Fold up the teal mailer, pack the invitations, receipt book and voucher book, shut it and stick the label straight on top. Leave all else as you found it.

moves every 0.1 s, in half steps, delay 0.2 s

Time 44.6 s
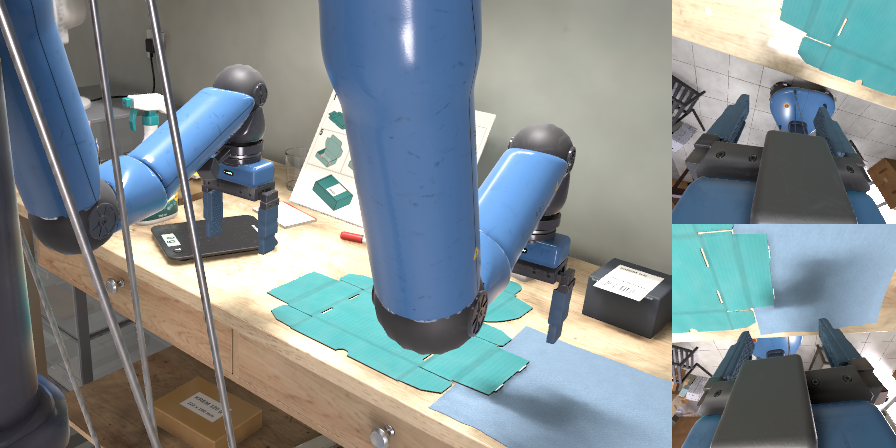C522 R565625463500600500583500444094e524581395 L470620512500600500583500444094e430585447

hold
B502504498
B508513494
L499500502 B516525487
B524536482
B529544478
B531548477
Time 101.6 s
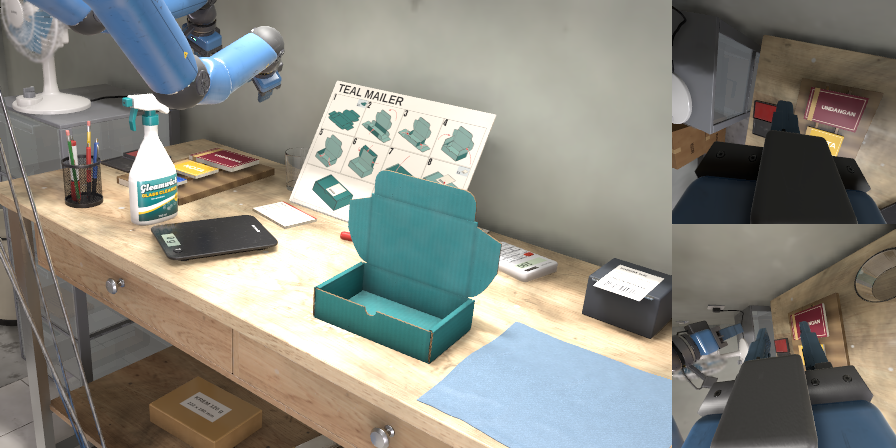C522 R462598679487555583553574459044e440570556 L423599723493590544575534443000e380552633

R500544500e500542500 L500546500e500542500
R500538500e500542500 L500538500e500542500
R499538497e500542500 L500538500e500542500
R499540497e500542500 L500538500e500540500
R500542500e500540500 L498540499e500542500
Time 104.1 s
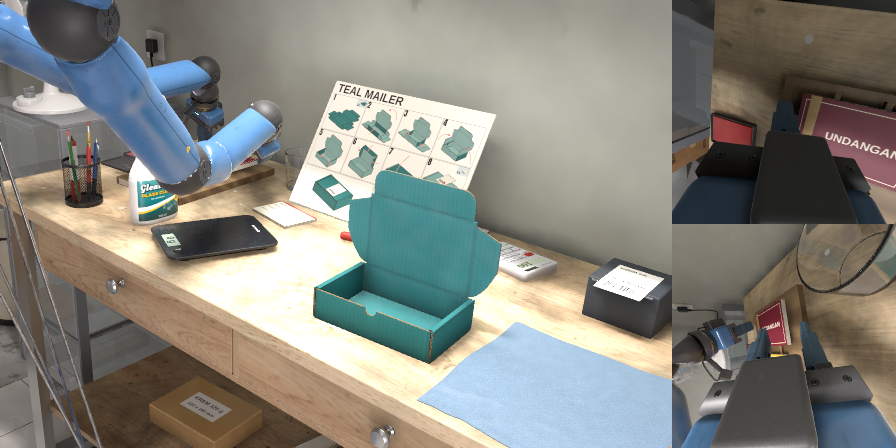C522 R462633679487555583553574459044e440605557 L423645724492590543574535443000e382585634

L533500458
L540500453
L539500456
L531498464
L512488484
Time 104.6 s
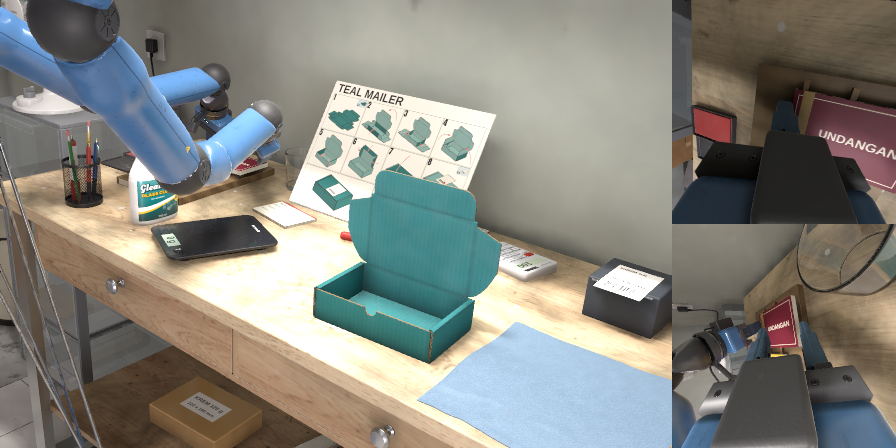C522 R461633679487555583553574459044e440605557 L432646714492590543574535443000e385590628

L497474501
L492452507
L496438505
L497458501
L497486501
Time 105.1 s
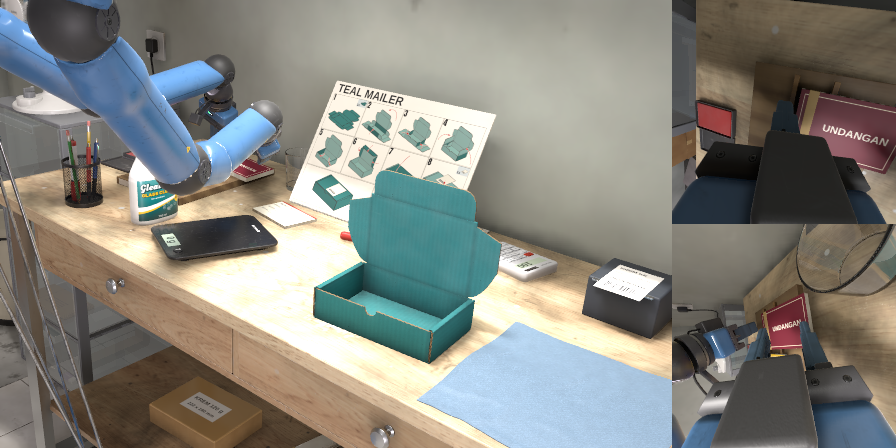C522 R461633679487555583553574459044e440605557 L433636712492590543574534443000e385590627

hold
L500500500
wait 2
R501498498 L501498498
R502496496 L502496496
hold
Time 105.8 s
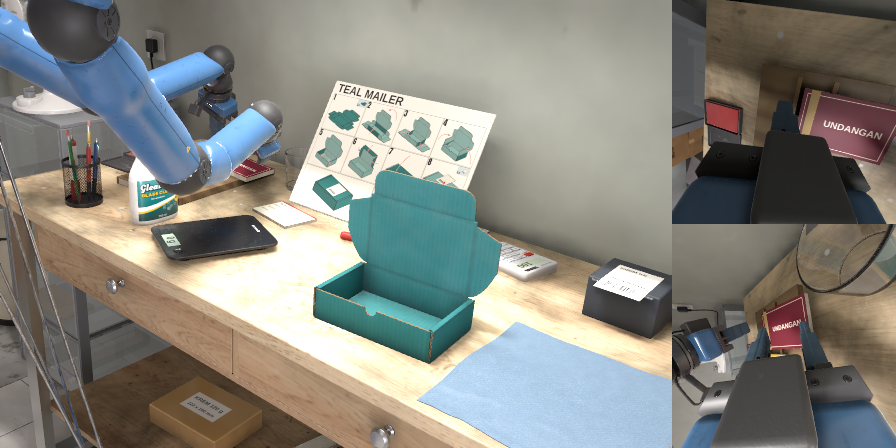C522 R462633679487555583553574459044e440605557 L433635713492590543574534443000e385590627

hold
hold
R500538509
R500572518
R499564515
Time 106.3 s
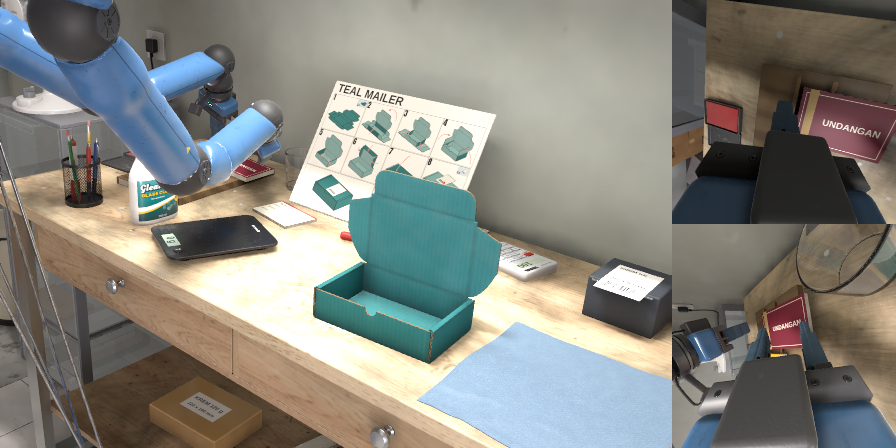C522 R462635680487555583553574459044e440605557 L433634712492590543574534443000e385590627

R498538513
R494526517
R490516522
R489508519
R489500513500502500494
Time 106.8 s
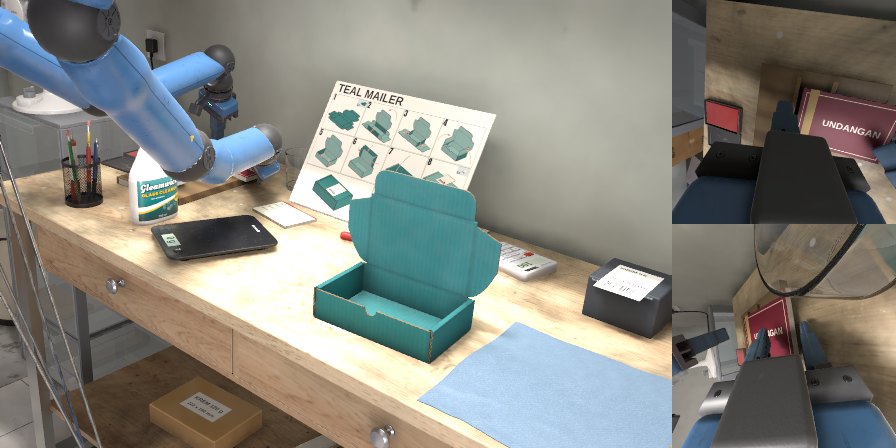C522 R461647685486555583553574460044e441599563 L433634712492590543574534443000e385590627

R493486505503500504500
R496472500505500507483
R498458499509500513500
R497452501514500518485
R496450505516500521500
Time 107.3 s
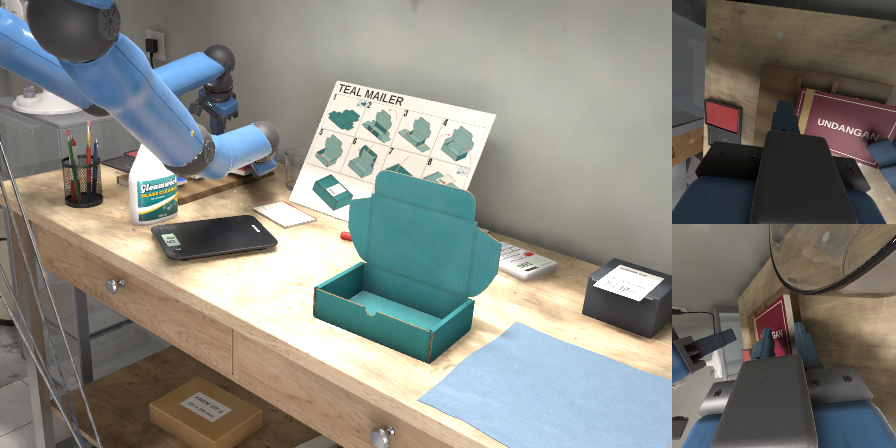C522 R459642686484551585549579462027e441599563 L433634712492590543574534443000e385590627

R492454507516500521500
R493470505511500514500
R497488501
hold
R500498500500500500483
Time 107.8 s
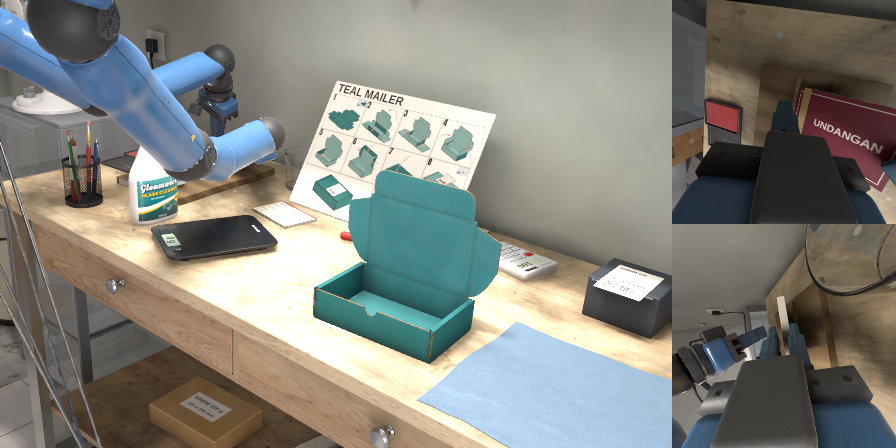C522 R458633688478538590537588471017e441601561 L433634712492590543574534443000e385590627

hold
hold
hold
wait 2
R498496499499500497500
R495476502495500493500
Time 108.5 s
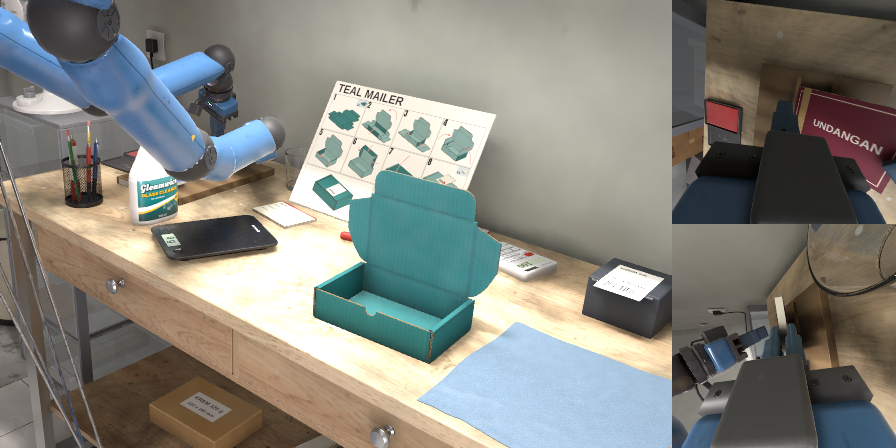C522 R458633688478538590537588471011e441600561 L433634712492590543574534443000e385590627

R490460506492500489500
R493466505495500493500
R497486501
hold
hold
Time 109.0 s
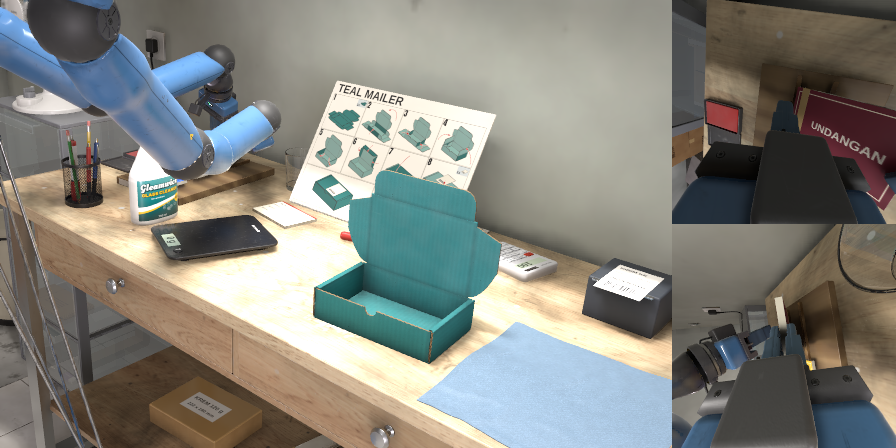C522 R456627689480544588542585467010e440600562 L433634712492590543574534443000e385590627

R501498498 L500498500
R501490498e501492498 L498490499e499490502
R500476500e500478500 L498476499e500476500
R500460500e500466500 L498460499e500464500
R499448497e498462499 L498450499e501458503
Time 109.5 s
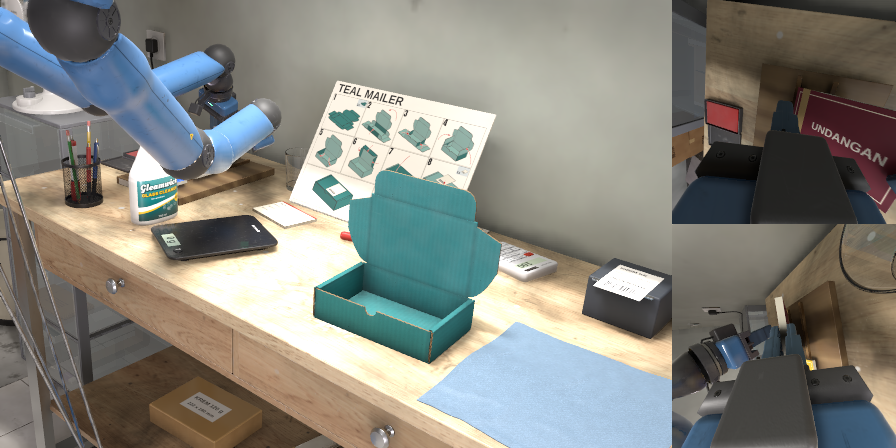C522 R457625689480544588542585467010e440598562 L433633712492590543574534443000e385588627

R499446497e499460497 L501448498e501456503
R498454499e498460499 L501454498e502456501
R500458500e500460500 L500458500e500458500
R500462500e500460500 L500462500e500460500
R500460500e500460500 L498460499e500460500
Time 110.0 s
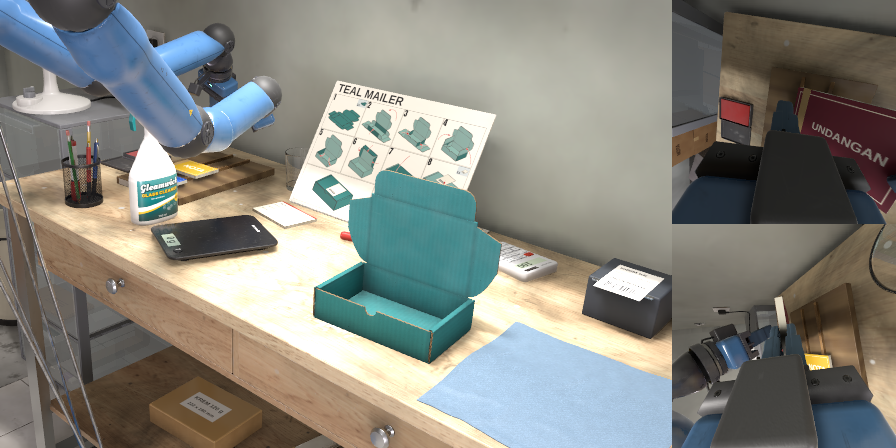C522 R457613688480544588542585467010e440587562 L433620712492590543574534443000e386576627

R498458499e498460499 L499458497e500458500
R498460499e498460499 L498462499e500458500
R498474499e498464499 L500474500e500462500
R500488500e500480500 Le500480500
hold
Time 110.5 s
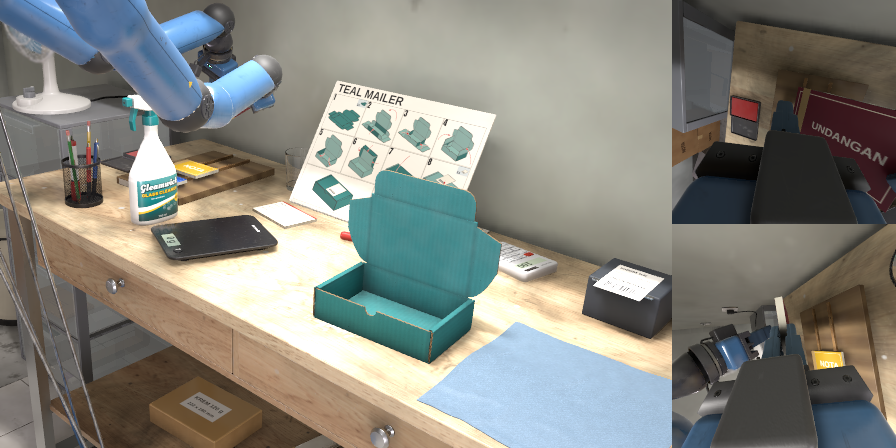C522 R457602689480544588542585467010e440576562 L433610712492590543574534443000e385565627

hold
hold
hold
R510502447499502502500
R519506396495502502500 L498500495497502501540
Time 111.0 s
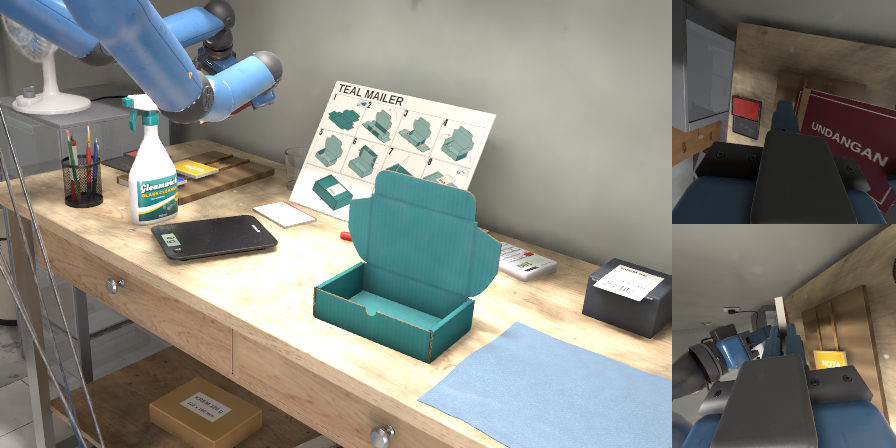C522 R457602689480544588542585467010e440575562 L433609713492590543574534443000e385565627

R525510374495502502500 L494510484488520506540
R524508376496502503500 L489520472480538510540
R522510380496500505500 L486528469475548510540
R521510382 L485530471476550508540
R523510382498500504500 L484530473478550505540
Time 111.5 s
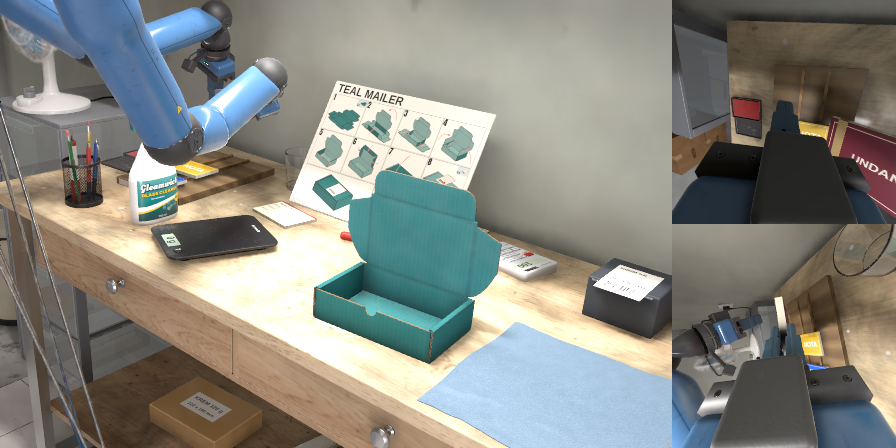C522 R462604661481547586540584463010e437593538 L432613708494594535560531426013e383567628

R524512381 L486530469477552502540
R523510378499498502500 L485528466478554500540
R523510378 L485528466479556499530
R525510379502498501500 L485534466480556495500
R524510381504498502500 L483538465482556491500
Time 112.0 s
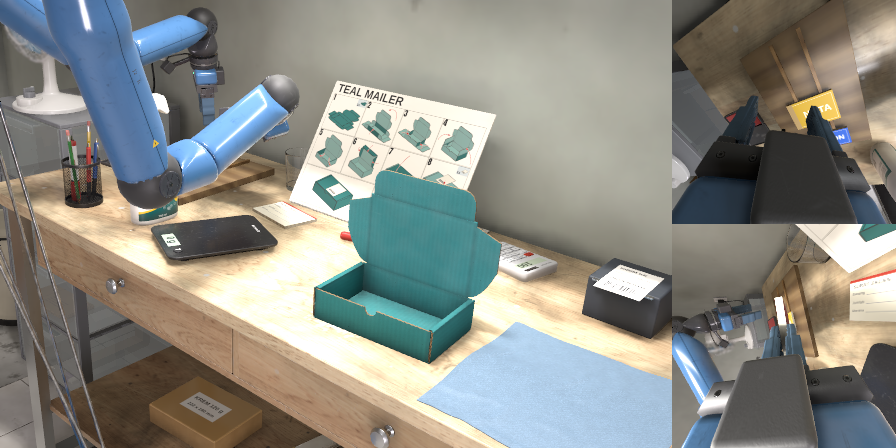C522 R469607629479548585539584462010e431601517 L428621700504599514515514402085e378571628

R523510382504496502500 L483542461484558488500
R521510382 L483544456485562486500
R522512380503496499500 L482546449484566481500
R524512381504496497500 L483546447488562479500
R524510381505496498500 L488530465492540485500
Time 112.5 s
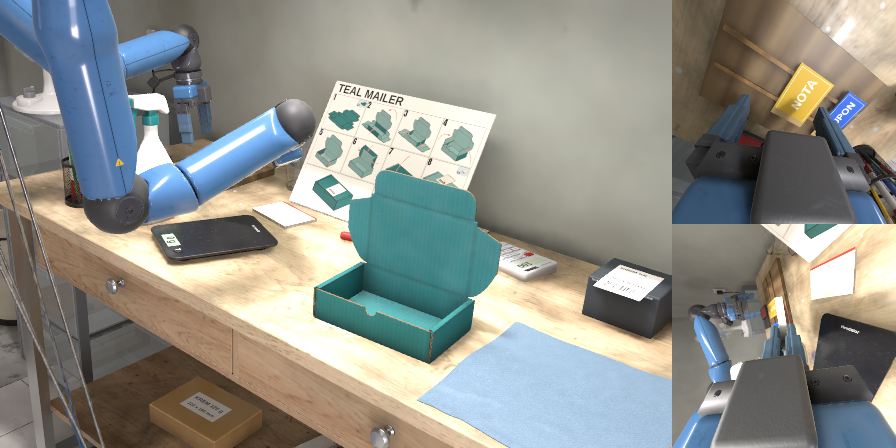C522 R475610596477547586539585464010e423603503 L424632689516598492460499408093e370577626

R524510381505496498500
R524510381504496495500 L500498500
R521510391504496495500
R512506433
R505502476
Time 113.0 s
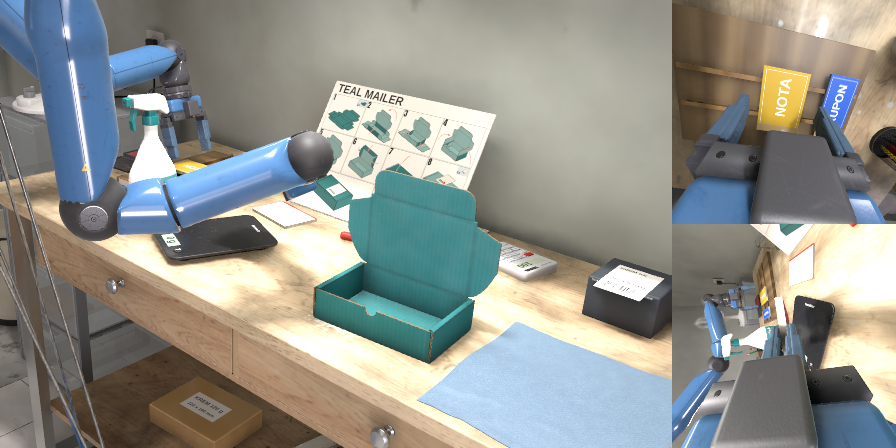C522 R482613564476544587543585469010e419604500 L422638683521596483439499421093e368579625

hold
hold
hold
hold
L503526499
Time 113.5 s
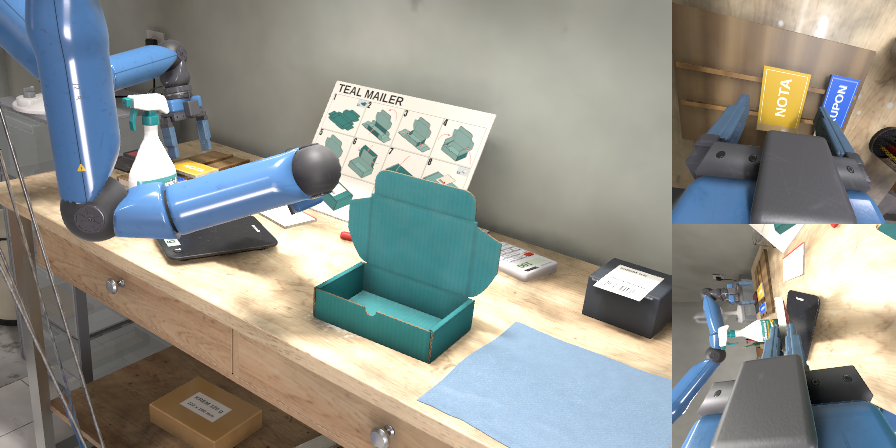C522 R483614558475543587544585470010e419604500 L422638684521596483439499421093e368579625

L503552499
L503552499
L500536500
L500518500
R498498499
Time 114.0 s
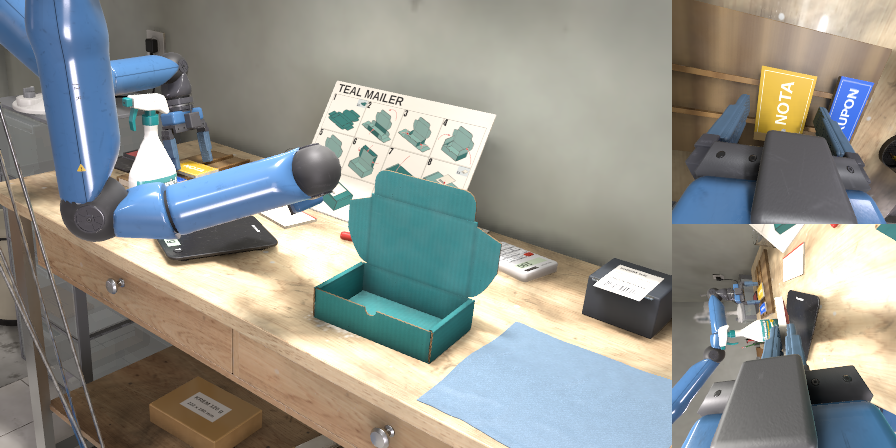C522 R483614558475543587544585470010e419604500 L422647683521596482439499421093e369578626

hold
L498498499501500498472
hold
hold
L500500500
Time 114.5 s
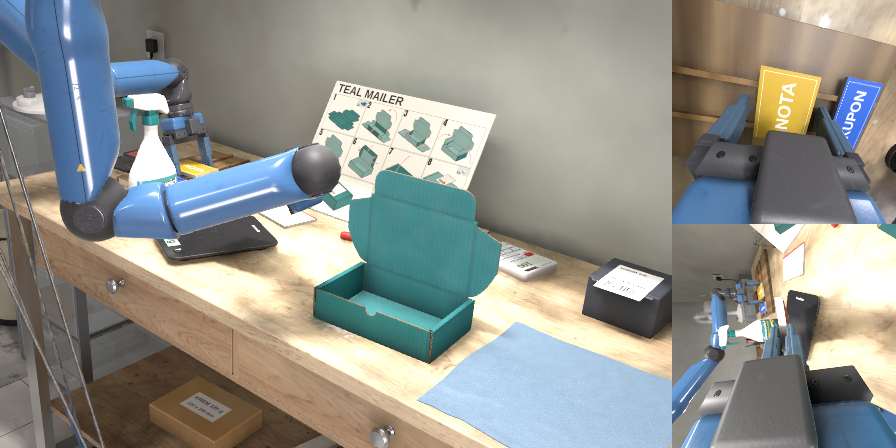C522 R483614558475543587544585470010e419604500 L422648683522596483439500421093e369578626

hold
hold
hold
hold
L500482500
L505462498
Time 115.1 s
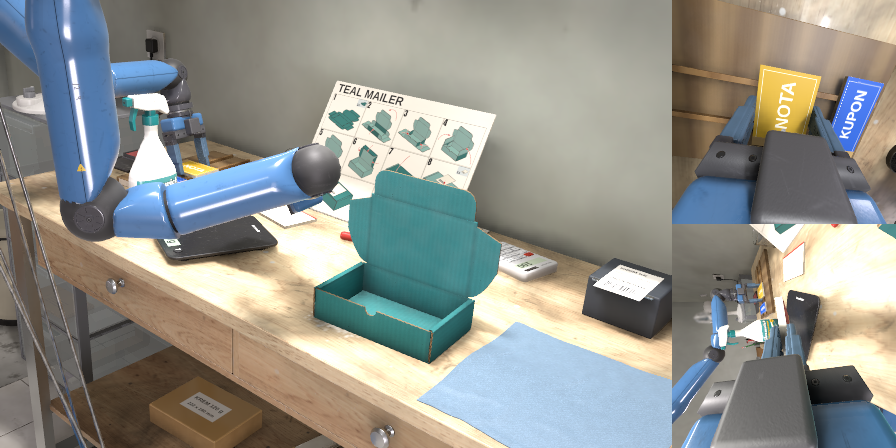C522 R483614558475543587544585470010e419604500 L422648683522596483439500421074e369578626

L533440496
L561426494
L574418493
L575420492
L575420492
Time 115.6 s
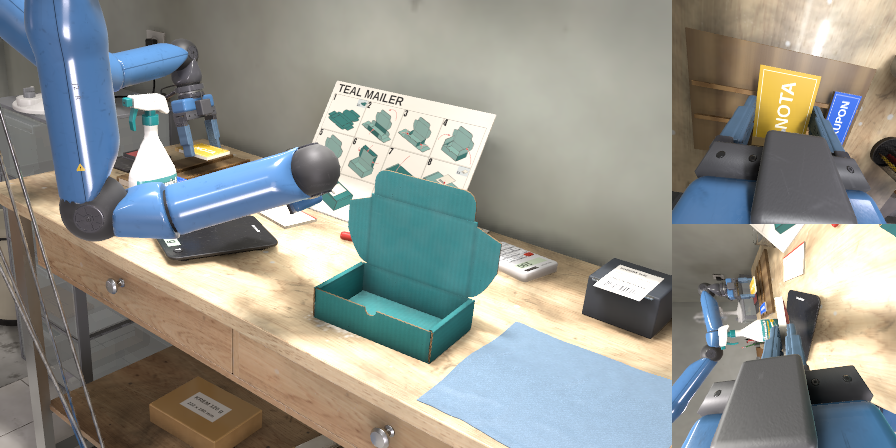C522 R483614558475543587544585470010e419604500 L433632682522596483439500421074e375574627

L575420492500502500500
L575418492
L568424493500500500500
L542454496
L514484498
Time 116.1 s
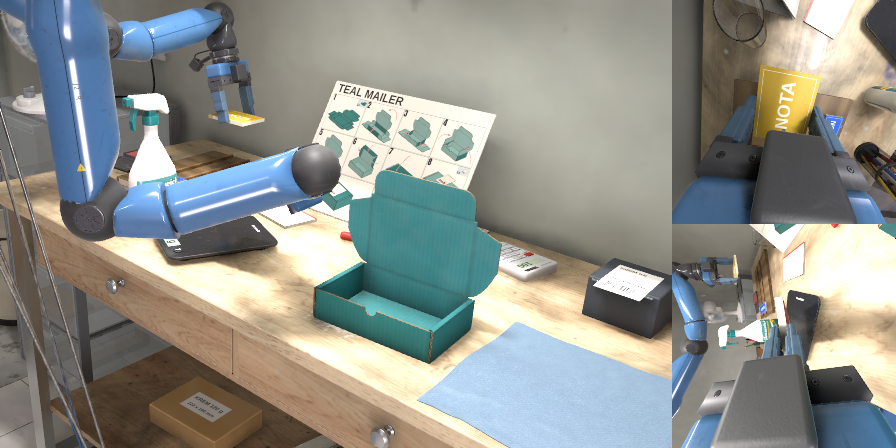C522 R483614558475543587544585470010e419604500 L453611680521596483439500421074e388559630

hold
hold
hold
hold
B500497499
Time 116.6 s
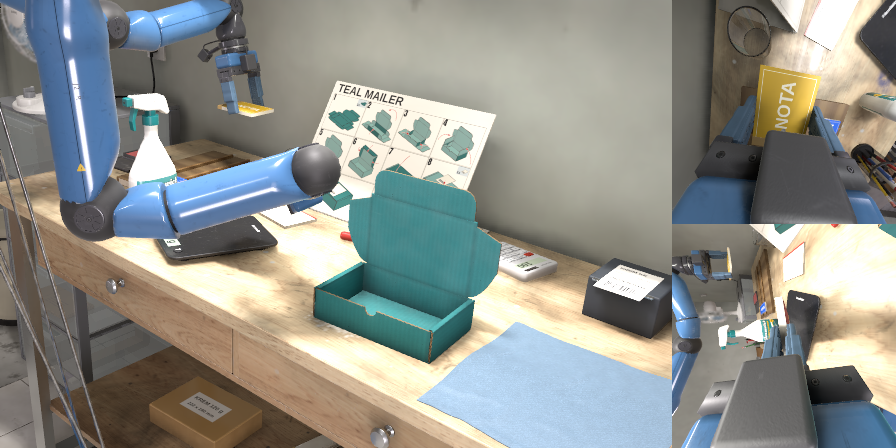C522 R483614558475543587544585470010e419604500 L455609680522596483439500421074e389557631

B499488497
B499477494
B498466490
B498457487
B497451486
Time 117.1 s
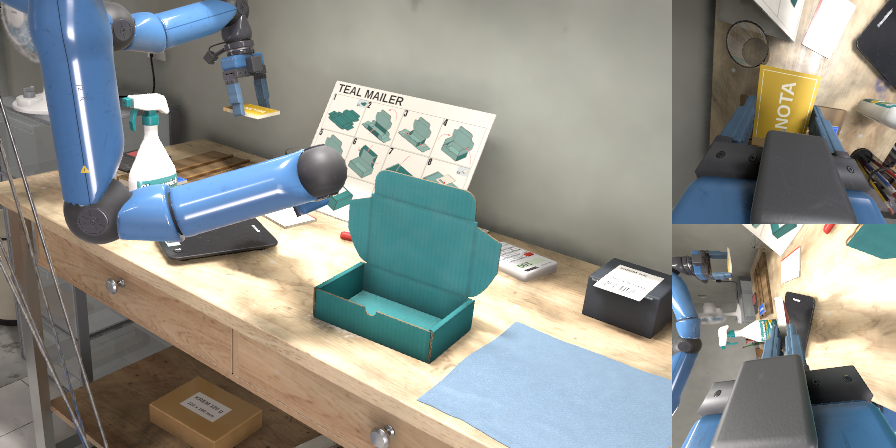C522 R489613551477544587544584469010e425604493 L463609673522596482437500422074e397557624

R504500495502500501500 B497448486
B497448485
B497451486
B498456487
B498463489
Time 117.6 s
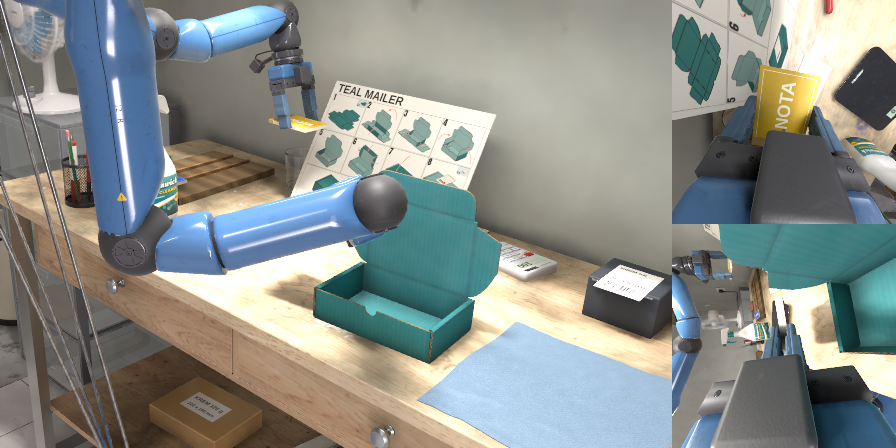C522 R511614523482543588541585467010e443604470 L492609646520596482433500426074e423557602

B499473492
B499484495
hold
hold
hold
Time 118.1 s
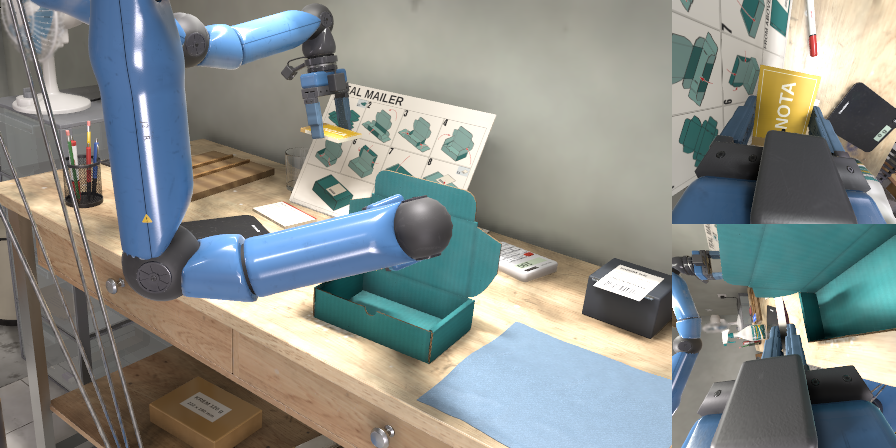C522 R521614509484543589540585466010e451604458 L506609633519596481431500427074e434557591

hold
R502500496
hold
hold
hold
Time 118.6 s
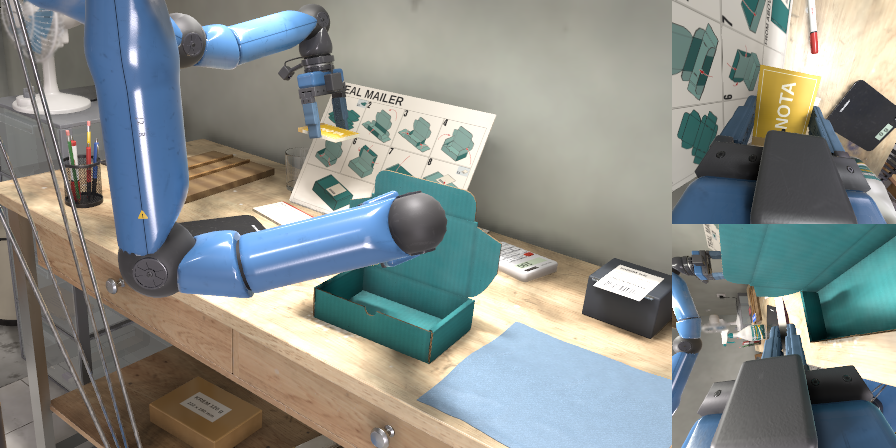C522 R520614510484543589541585466010e451604459 L504609634520596481431500427074e434557592

hold
hold
R529506500500498500500 L494508457
R558516499500494500500 L486518413502498501500
R573520500500492500500 L482526389501496503500
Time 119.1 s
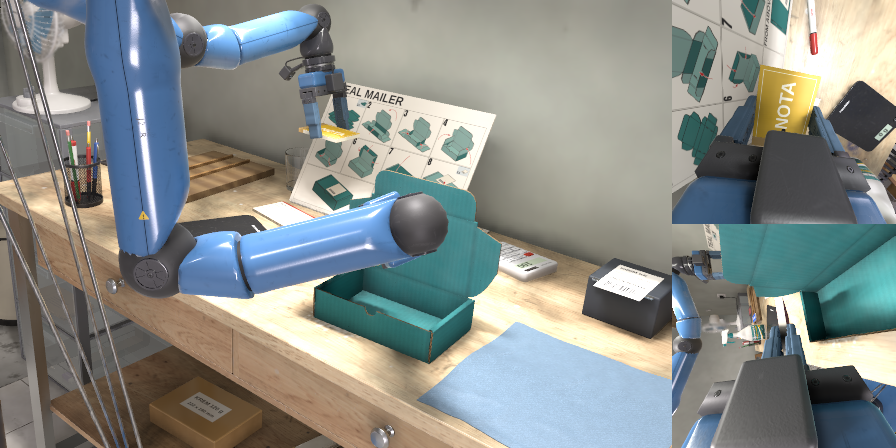C522 R522614510484543589541585466010e453604459 L504609631520596481431500427074e433561589

R580520500500492500500 L480526380
R564540502500494500500 L476528373499498502500
R529572500 L475530372499496502500
R504578500500502500529 L475528372500496500500
R496556498 L475528372500496500500
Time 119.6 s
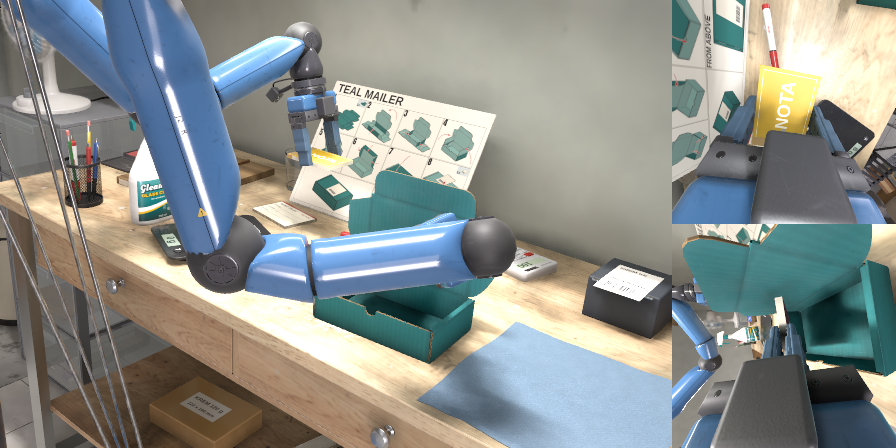C522 R539625511478543587543585469010e472601459 L499617599519597483434500425074e423584568

R499532497 L477528372
R502522496 L479528372500496500500
R504518495498500499500 L481528373
R504518495495500496500 L483528374498496499500
R504522497486500482500 L485528373496494498500
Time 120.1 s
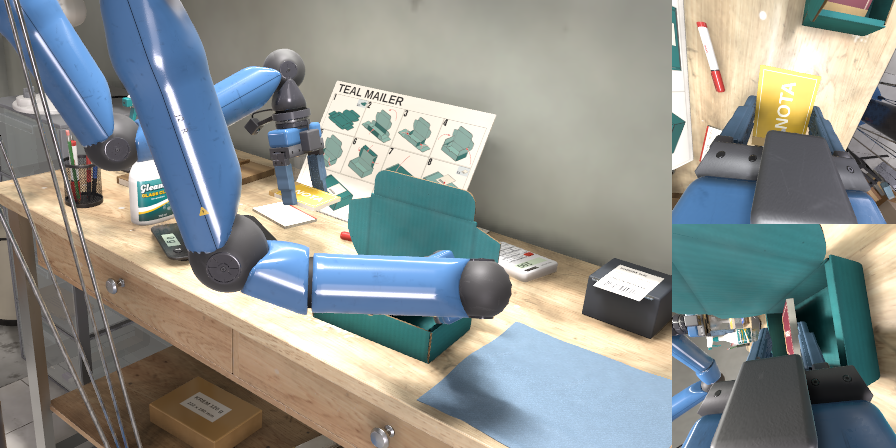C522 R539636510478543588543585469039e472600459 L492624565520597485437501422074e410596550

R501530498473500465500 L488528372496494498500
R501538498466500455500 L491520403496496498500
R503542499465500452500 L495508455
R503532499475500464500 L500502491
R502514501488500483500
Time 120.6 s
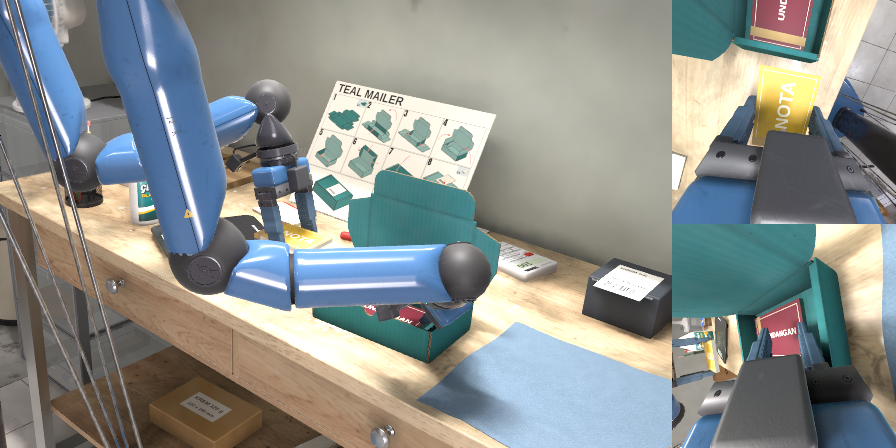C522 R540645509496567574566557451039e463603460 L490630538522596484440500420074e401600540

hold
R501500498
hold
hold
hold
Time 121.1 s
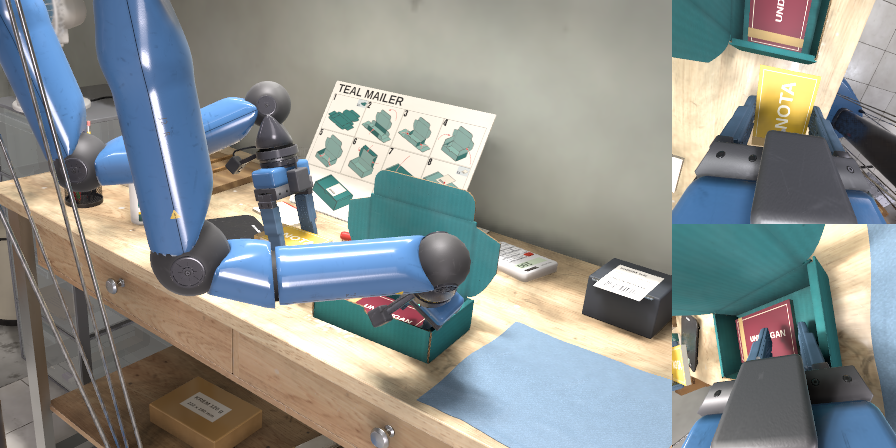C522 R541647509501571570570550449039e460603460 L490631538522596483440500420074e402600540

L497498501
hold
hold
L500500500
hold
R499496497
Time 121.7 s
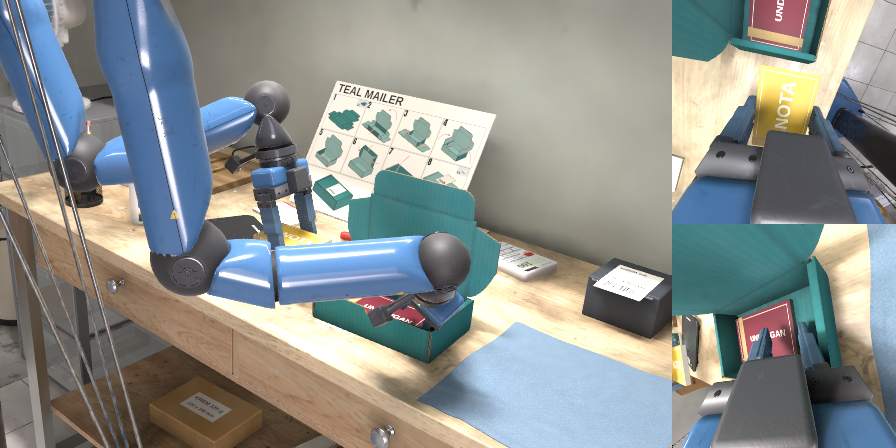C522 R540647509501571571570550449039e460603460 L490630538522596483440500420074e401600540

R499480484501500503500
R502462468503500504487 L506500496
R511442445 L538506476
R525428425 L573514455
R552430423 L589516445500498500500
R570444434 L593518445
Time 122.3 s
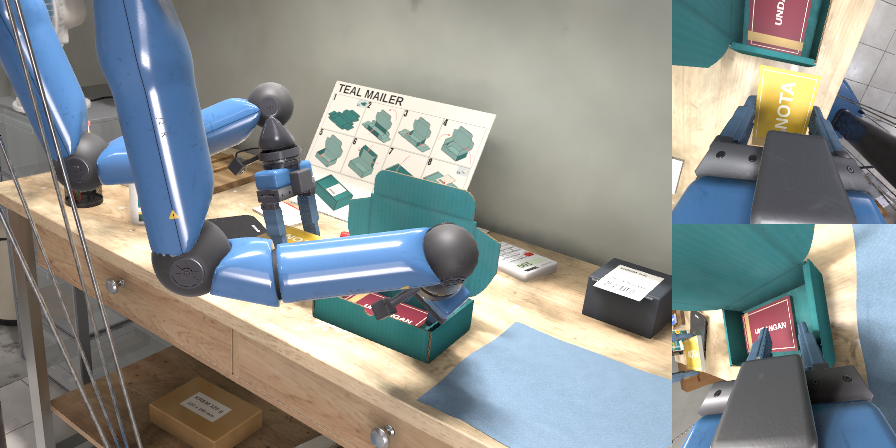C522 R542637500500570571569551449039e463602458 L495632535522596483440500420074e408597539

R549468462 L595518446
R517488488 L592516447
R500498500 L589514449
R497498501 L583514456
L553508472
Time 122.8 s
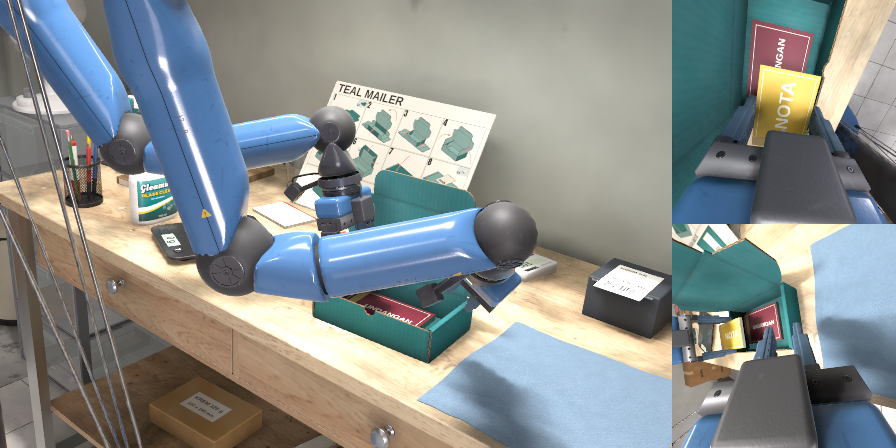C522 R553627488500570571569552449026e474600456 L521637520521596483441499419074e431585534

L520502490501500498500
hold
hold
hold
hold
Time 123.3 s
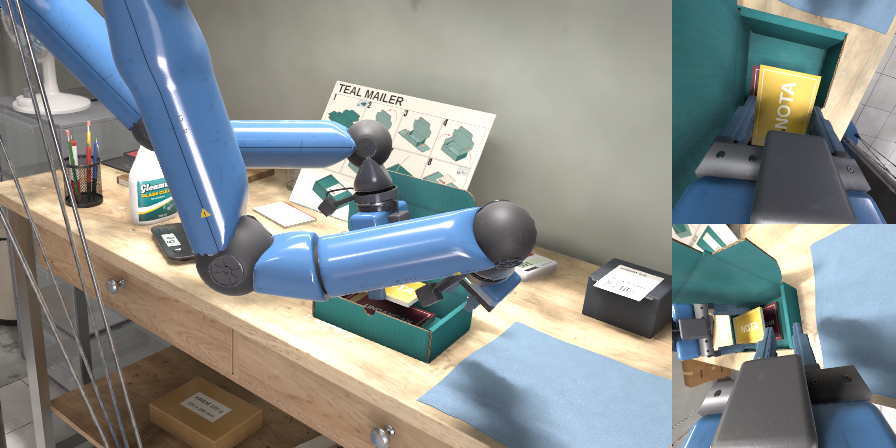C522 R553627489500570571569552449026e474600456 L530639515522596484441500419074e437579532

L503536499
L504568497
L502562496
L501536498500500500510
L500516500
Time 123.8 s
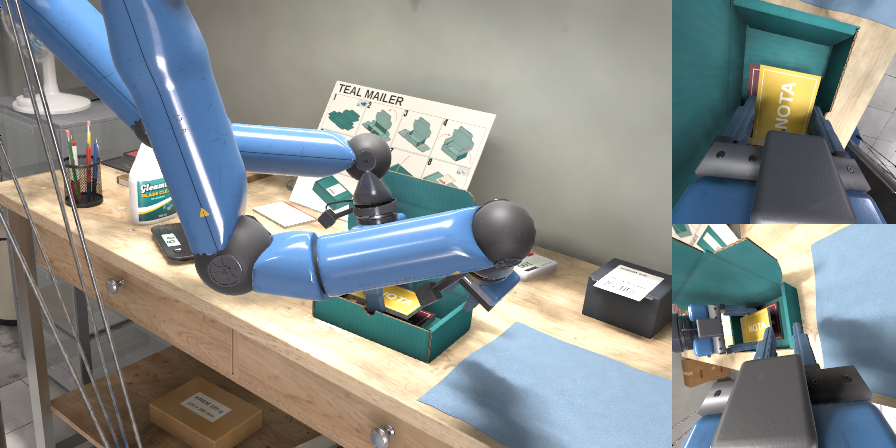C522 R553627489500570571569552449026e474600456 L530648514522596484441500419074e439577532

hold
hold
hold
hold
hold
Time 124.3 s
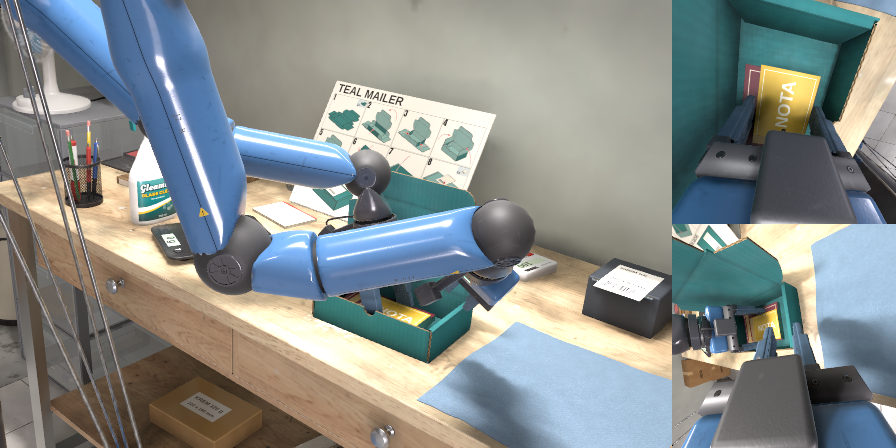C522 R552627489500570571569552449026e474600456 L531651514522596484441500419084e440576531

hold
L497458501
L496410498499502502484
L489384490503506508500
L477380482506510516500
L473376487507512519500
